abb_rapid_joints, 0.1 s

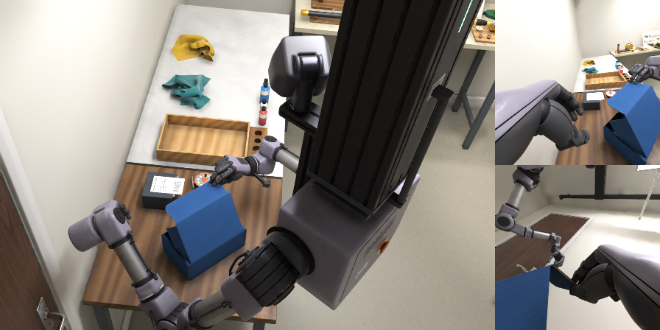R joints 20 17 60 124 -87 -105, 512 -139 224, 27 90 -33, 2 34 94, 0, tips 15 40 125, 21 54 125, 5 53 126, -11 40 60, -27 38 55. L joints 23 17 107 58 -92 -3, 536 204 323, -14 -43 -89, -85 52 -12, 26, tips 15 -23 125, 22 -65 125, 5 -63 126, -11 -41 66, -27 -38 60. Torso joints 762. Base. Camera -256 712 1562, 41 -54 -73, -76 -65 6
T_ROB_R: MoveAbsJ [19.9,16.9,60.5,124.2,-87.3,-104.5], vmax, fine, tool0;
T_ROB_R: g_MoveTo 0.0;
T_ROB_R: Set_thumb [14.7,40.3,124.7];
T_ROB_R: Set_index [21.1,54.2,125.2];
T_ROB_R: Set_middle [5.0,53.5,125.6];
T_ROB_R: Set_ring [-11.5,40.3,59.7];
T_ROB_R: Set_little [-27.1,37.6,55.1];
T_ROB_L: MoveAbsJ [23.0,17.3,107.0,58.3,-92.2,-3.1], vmax, fine, tool0;
T_ROB_L: g_MoveTo 26.4;
T_ROB_L: Set_thumb [15.2,-22.5,124.6];
T_ROB_L: Set_index [22.1,-64.9,125.4];
T_ROB_L: Set_middle [5.0,-62.8,125.8];
T_ROB_L: Set_ring [-11.3,-40.5,65.9];
T_ROB_L: Set_little [-27.0,-37.7,59.9];
Set_torso [762.3];
Set_base [0.0,0.0,0.0];

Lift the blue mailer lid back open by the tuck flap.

T_ROB_R: MoveAbsJ [15.8,18.1,69.2,125.4,-86.0,-107.1], vmax, fine, tool0;
T_ROB_R: Set_thumb [18.7,70.2,110.7];
T_ROB_R: Set_index [20.1,40.6,119.2];
T_ROB_R: Set_middle [5.0,39.3,118.2];
T_ROB_R: Set_ring [-11.5,41.3,57.4];
T_ROB_R: Set_little [-27.1,37.7,53.6];
T_ROB_L: MoveAbsJ [22.9,17.4,107.0,58.3,-92.1,-3.3], vmax, fine, tool0;
T_ROB_L: g_MoveTo 17.0;
T_ROB_L: Set_thumb [15.2,-27.5,124.6];
T_ROB_L: Set_index [22.1,-59.9,125.4];
T_ROB_L: Set_middle [5.0,-56.8,125.9];
T_ROB_L: Set_ring [-11.3,-40.5,65.8];
T_ROB_L: Set_little [-27.1,-37.7,59.9];
Set_base [0.1,-0.1,0.0];
